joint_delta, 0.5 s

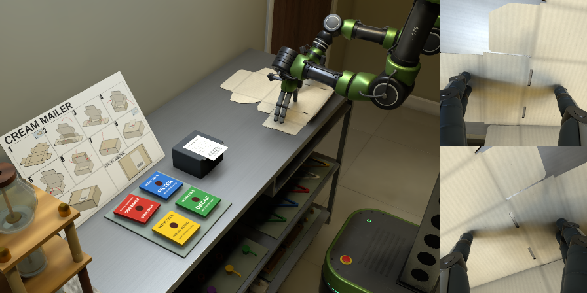R joints -8 1 93 38 -74 111, 495 -93 20, 5 2 -100, -30 -95 -4, 126, tips 0 -75 145, 12 74 146, -12 75 146. L joints -2 1 93 42 -86 96, 481 127 19, 4 -3 -100, 8 -100 4, 126, tips 0 75 145, 12 -74 147, -12 -75 147. Torso joints 740. Base. Camera -122 1429 891, 46 -66 -59, -82 -57 0

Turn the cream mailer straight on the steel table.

R487448551484547560500t500500500i500499501m500495502 L512509483516455438500t500500500i500501501m500504501 B500500500
